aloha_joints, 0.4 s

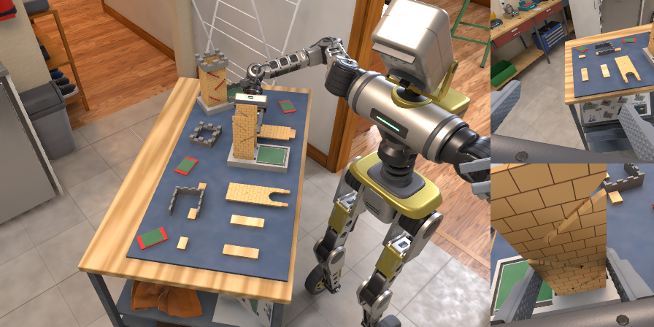R joints 108 135 -117 114 -49 61 -81, 259 -424 109, 61 59 -53, 70 -72 0, 69. L joints -6 62 92 141 -44 93 -12, 201 267 404, 68 -63 -38, -74 -54 -40, 110. Torso joints 479. Base. Camera 911 470 1001, -42 -59 -69, -81 59 0
[-0.105, 1.088, 1.598, 2.464, -0.771, 1.615, -0.213, 1.00, 1.879, 2.349, -2.046, 1.983, -0.858, 1.070, -1.413, 0.63, 0.479, 0.000, 0.000, 0.000]

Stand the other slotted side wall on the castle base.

[-0.105, 1.088, 1.598, 2.464, -0.771, 1.615, -0.213, 1.00, 1.874, 2.347, -2.042, 1.986, -0.863, 1.067, -1.409, 0.75, 0.479, 0.000, 0.000, 0.000]
